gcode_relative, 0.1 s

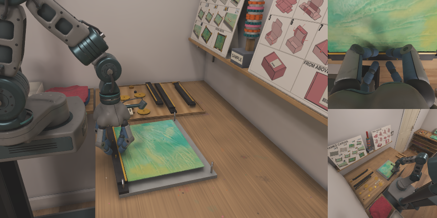R 268 -130 48, 0 0 -100, -67 -74 0, 35, tips 0 -27 156, 26 0 155, 0 27 156, -27 0 156. Base. Camera 256 -844 520, 21 87 -44, 97 -23 1

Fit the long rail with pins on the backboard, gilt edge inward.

G91 G1 X0.0 Y0.0 Z0.0 A0.0 B0.0 C0.0 S48.2
M100 (thumb) 0.0 1.6 0.1
M100 (index) -1.0 0.0 -0.6
M100 (middle) 0.0 -1.0 -0.8
M100 (ring) 0.9 0.0 -0.7
